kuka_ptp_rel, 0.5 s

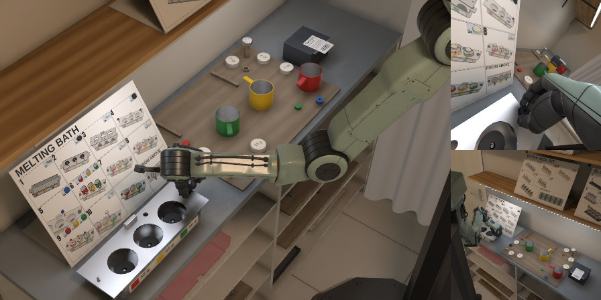R joints -7 27 70 -37 -107 102, 629 -55 78, 1 0 -100, -22 -98 0, 18, tips 19 38 149, 31 77 150, 8 75 150, -14 51 68. Torso joints 805. Base. Camera 479 1081 1422, 3 -69 -72, -100 -4 0

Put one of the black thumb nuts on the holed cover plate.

PTP_REL {A1 0.99, A2 5.58, A3 -9.52, A4 3.77, A5 -4.54, A6 14.37}
GRIP(3.8)
